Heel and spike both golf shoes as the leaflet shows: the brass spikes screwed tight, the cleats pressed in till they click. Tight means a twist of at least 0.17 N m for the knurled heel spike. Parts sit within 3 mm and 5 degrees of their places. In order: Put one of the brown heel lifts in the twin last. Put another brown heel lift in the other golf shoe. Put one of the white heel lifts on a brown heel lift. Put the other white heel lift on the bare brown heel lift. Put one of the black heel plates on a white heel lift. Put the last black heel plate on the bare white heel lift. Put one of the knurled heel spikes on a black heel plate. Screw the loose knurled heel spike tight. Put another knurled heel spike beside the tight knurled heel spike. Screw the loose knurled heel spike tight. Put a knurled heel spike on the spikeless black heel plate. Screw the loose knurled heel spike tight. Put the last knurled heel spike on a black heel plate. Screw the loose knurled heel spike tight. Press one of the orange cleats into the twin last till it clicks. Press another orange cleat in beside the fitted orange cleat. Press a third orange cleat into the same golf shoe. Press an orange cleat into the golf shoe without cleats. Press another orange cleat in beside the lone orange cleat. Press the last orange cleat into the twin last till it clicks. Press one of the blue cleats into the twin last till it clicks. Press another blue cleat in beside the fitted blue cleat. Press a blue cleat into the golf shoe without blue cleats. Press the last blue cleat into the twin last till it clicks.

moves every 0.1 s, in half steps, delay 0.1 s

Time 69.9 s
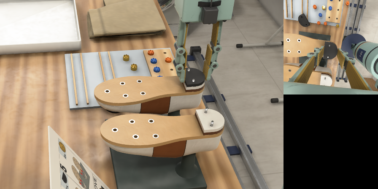C538 R543670496501600501598499518054e630507493

hold
R503504505
R504504507
hold
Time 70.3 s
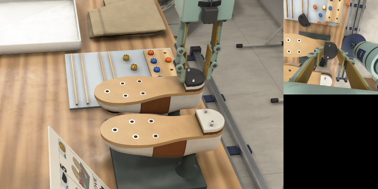C538 R543670496501600500598499518054e630507493

R504504509
R504502507501498497500
R504500503
R501498497502498499500
R499500494
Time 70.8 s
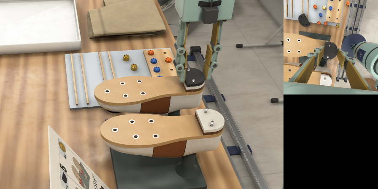C538 R543670496501600500598499519054e630507493

R499504494502500499500
R498506496499502498500
R499508498499504498500
R500506500
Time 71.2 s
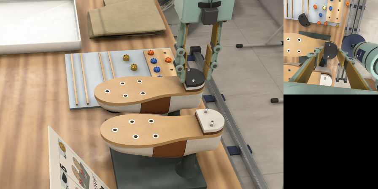C538 R542670496502600501598498519054e630507492

hold
R501506502500500500500
hold
R501504502
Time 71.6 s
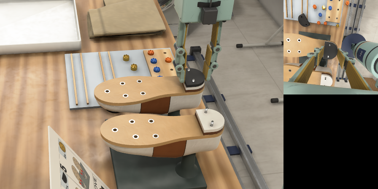C538 R542670496501600501598498517054e630507492

R503504501
R504506500
hold
R504506498
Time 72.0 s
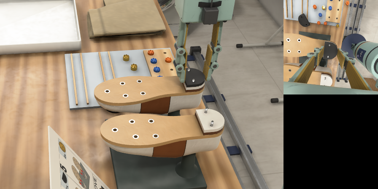C538 R543670496501600501598499518054e630507492

R505504497
R507506496
R509506496
R510506493
R510504493501500497500
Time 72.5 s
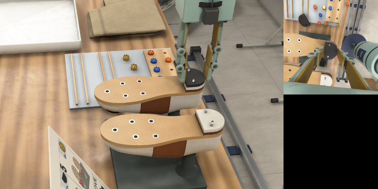C538 R543670496501600501598499518054e631507492

R506502495
R504500498499498498500
R499498503
R496502504
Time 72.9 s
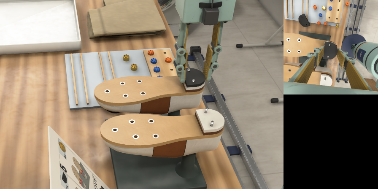C538 R543670496501600502598499518054e631507492

R496504504499500498500
R497506504
R501508502500502500500
R500506500
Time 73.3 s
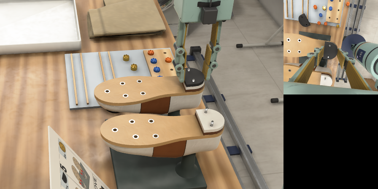C538 R542670496501600501598498519054e630507492

hold
R500506500499500498500
R500504500499498498500
hold
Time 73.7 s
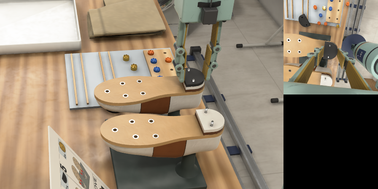C538 R542670496501600501598499518054e630507492

R501506497
R498506496
hold
R498506496
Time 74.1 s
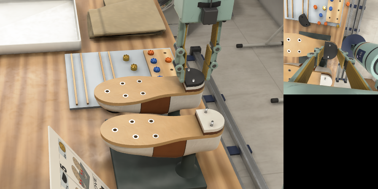C538 R542670496501600502598498519054e630507492

R497506495
R495504494
R492506493
hold
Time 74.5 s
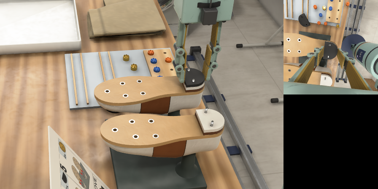C538 R542670496502600502598498519054e629508492

R494504496498500501500
R497504499498502501500
R499504503498504501500
R503504505498504501500
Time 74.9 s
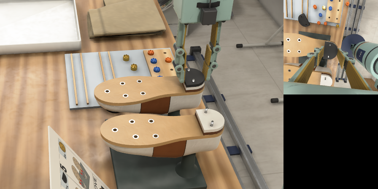C538 R542670496502600502598498518054e629508492

R505504506
R505506506
R505506502499498498500
R503506501501498497500
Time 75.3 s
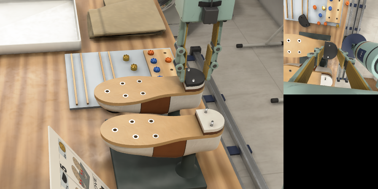C538 R543670496501600501599499517054e631507493

R502506499501496497500
hold
R501504502
R499506503
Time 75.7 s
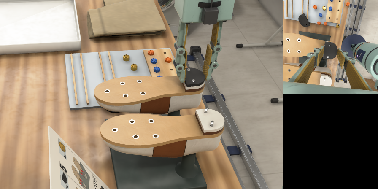C538 R543670496501600501598498519054e630507493

R496506502
hold
R495506503
R491504504
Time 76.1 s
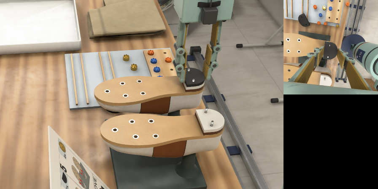C538 R542670496502600501598498519054e630508492

hold
R490506507
R491506504
R495504503501500502500
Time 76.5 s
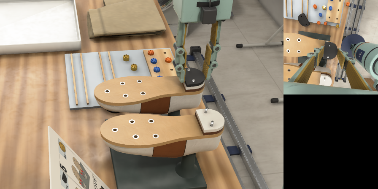C538 R542670496503600501598497520054e629508493

R500504500501498502500
R504504498501496502500
R507504496
R506504495
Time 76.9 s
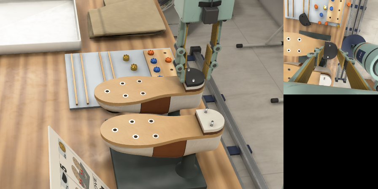C538 R542670496501600501598499521054e630507493

R507506496
R505506497499502498500
R503506501499504498500
R499506503501506497500
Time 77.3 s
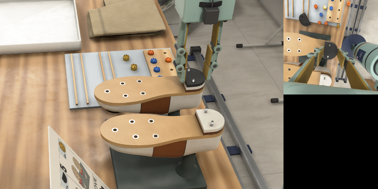C538 R543670496501600501598499519054e631507493

R496506502501506497500
R496506502
hold
hold
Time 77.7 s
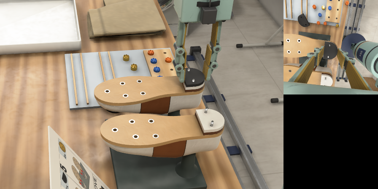C538 R542670496502600501599498517054e629508493

hold
R497504504
hold
R498506505
hold
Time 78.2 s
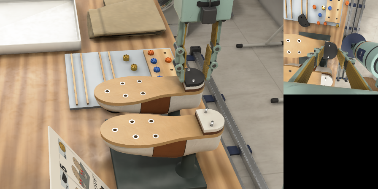C538 R542670496502600501599498517054e629508493

R499504507
R498504510
R500504509
R500506504502498499500
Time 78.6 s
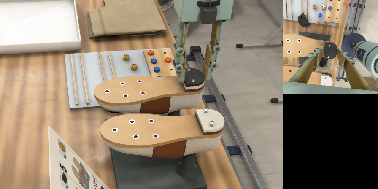C538 R542670496502600500599498517054e630508493

R500506500
R502506495502498499500
R501504493
R501506493
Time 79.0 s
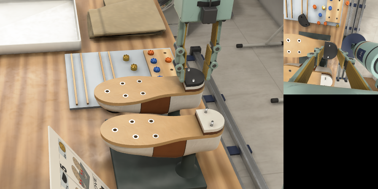C538 R542670496502600501598498518054e630508493

R500506496500502500500
R500506496500502500500
R501504497
R502504499
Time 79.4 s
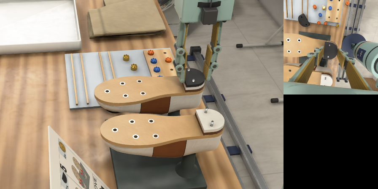C538 R542670496501600501598498517054e630507492

R501506502
R501506502
R500506504
hold
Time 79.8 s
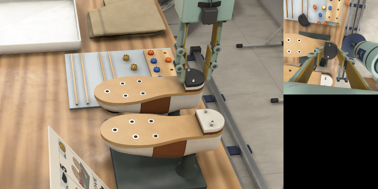C538 R542670496501600501599499517054e630507492

R499504503
hold
hold
R500500500
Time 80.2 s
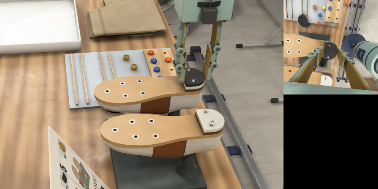C538 R542670496502600501598498517054e630508493

hold
hold
hold
R500500500500500500516
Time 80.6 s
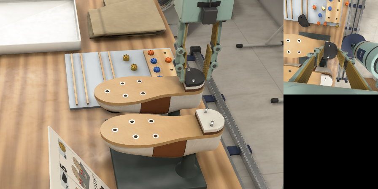C538 R542670496502600501599498517054e630507493

hold
hold
hold
hold
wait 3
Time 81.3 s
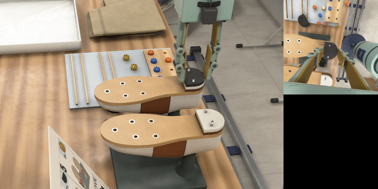C538 R542670496502600501599498517060e630507493

hold
hold
R491474504500498500500
R476454510500496500500
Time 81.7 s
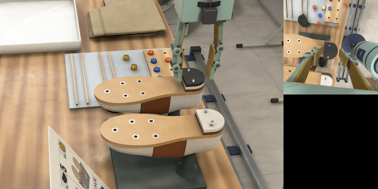C538 R542670496502600501598498517071e630507493

R439458521504492498500
R402484531505486497500
R377504539509480496500
R377512544510476497500
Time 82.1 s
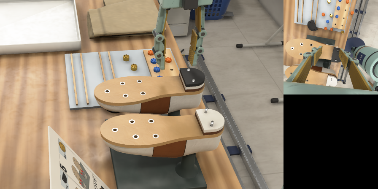C538 R528663501503600503597497525071e625508493

R376528542513474498500
R384548540513472498500
R402578533513472500500
R426602526513472500500
